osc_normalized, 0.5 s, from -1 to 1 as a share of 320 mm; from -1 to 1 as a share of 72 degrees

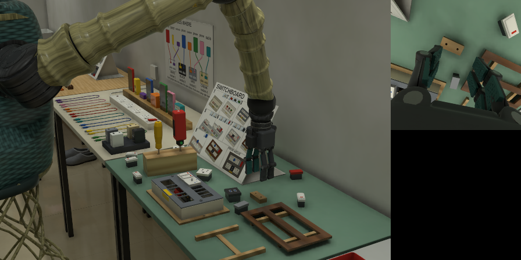R 717 -384 108, -1 0 -100, -8 -100 0, 58. Base. Camera -431 -1473 789, 60 73 -32, 77 -64 -2

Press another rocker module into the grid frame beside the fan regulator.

[0.206, -0.255, -0.082, 0.003, -0.005, -0.489, -0.04, 0.000, 0.000, 0.000]
